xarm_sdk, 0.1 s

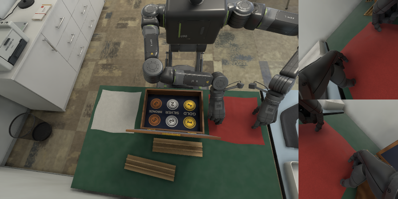R 506 149 14, 0 0 -100, 99 14 0, 43, tips 15 5 124, 15 84 125, 6 44 74, -10 40 66, -21 39 60. L 510 340 14, 0 0 -100, -98 21 0, 42, tips 14 -8 124, 15 -87 125, 6 -43 74, -10 -40 66, -21 -39 59. Base. Camera 812 -81 835, -42 -15 -89, -11 99 -11
right.set_servo_cartesian([506.0, 149.0, 14.1, -180.0, -0.1, 98.2])
right.set_gripper_position(383)
right.move_thumb(14.5, 5.5, 124.2)
right.move_index(14.6, 83.8, 125.1)
right.move_middle(6.1, 43.7, 74.2)
right.move_ring(-9.7, 40.1, 65.7)
right.move_little(-21.4, 39.5, 59.7)
left.set_servo_cartesian([510.2, 339.6, 14.2, -179.9, 0.2, -101.9])
left.set_gripper_position(373)
left.move_thumb(14.4, -8.0, 124.1)
left.move_index(15.0, -86.7, 125.1)
left.move_middle(6.3, -43.5, 74.0)
left.move_ring(-9.7, -40.3, 65.6)
left.move_little(-21.5, -39.3, 59.1)
base.move(0.0, 0.0, 0.0)

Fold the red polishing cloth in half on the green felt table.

right.set_servo_cartesian([505.5, 148.3, 10.9, -179.7, 0.0, 98.2])
right.set_gripper_position(348)
right.move_thumb(15.3, 6.6, 124.3)
right.move_index(14.6, 77.9, 125.1)
right.move_middle(6.1, 43.7, 74.3)
right.move_ring(-9.7, 40.2, 65.3)
right.move_little(-20.8, 39.6, 59.0)
left.set_servo_cartesian([509.4, 340.4, 10.8, -180.0, 0.2, -101.8])
left.set_gripper_position(141)
left.move_thumb(15.4, -27.0, 123.1)
left.move_index(15.9, -67.7, 124.1)
left.move_middle(6.3, -43.5, 71.1)
left.move_ring(-9.7, -40.3, 62.8)
left.move_little(-20.5, -39.3, 56.1)
base.move(0.1, 0.0, 0.0)
